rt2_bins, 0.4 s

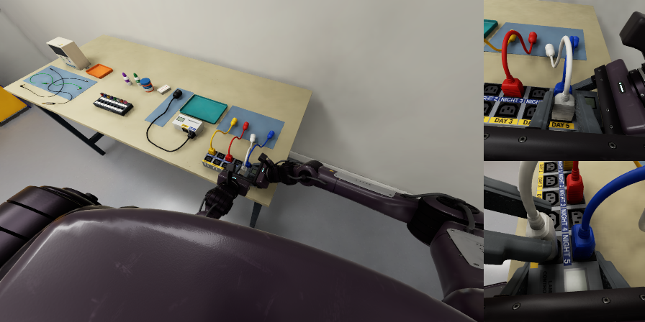R 442 89 820, 11 74 -66, 99 -15 0, 75. L 423 100 891, 86 -12 -50, -14 -99 0, 29. Camera 119 19 1485, 49 14 -86, 28 -96 0

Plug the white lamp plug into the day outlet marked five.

0 128 128 128 128 128 128 104 127 128 125 128 128 128 254
